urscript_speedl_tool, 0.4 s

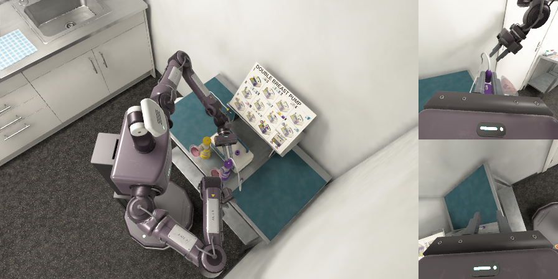R 198 1337 317, 57 82 -3, -77 52 -38, 37. L 193 1304 537, 18 14 -97, -98 0 -18, 13. Base. Camera 1553, 6 90 44, 100 -7 0

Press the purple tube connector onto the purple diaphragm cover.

speedl(in_tool([0.000, 0.000, 0.000, 0.00, 0.00, 0.00]), a=5) # right
rq_move(170) # right
speedl(in_tool([0.000, 0.000, 0.000, 0.00, 0.00, 0.00]), a=5) # left
rq_move(238) # left
set_base([0.000, 0.000, 0.000])
